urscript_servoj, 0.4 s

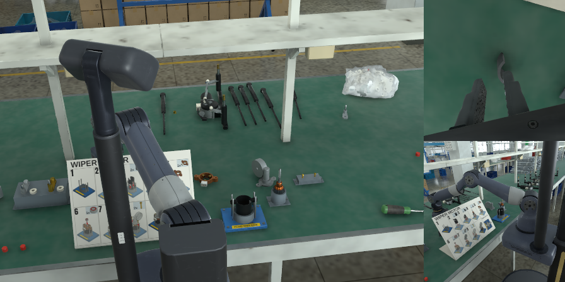R joints -22 73 35 0 71 -8, 668 245 106, 2 0 -100, -50 86 -1, 24. Torso joints 571. Base. Camera -937 54 1200, 84 -11 -53, -14 -99 -2
servoj([-0.3836, 1.2690, 0.6174, -0.0060, 1.2338, -0.1403])
rq_move(198)
set_torso([0.571])
set_base([0.000, 0.000, 0.0000])

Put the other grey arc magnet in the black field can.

servoj([-0.3886, 1.2952, 0.5883, -0.0010, 1.2474, -0.1390])
set_base([0.000, 0.000, -0.0002])
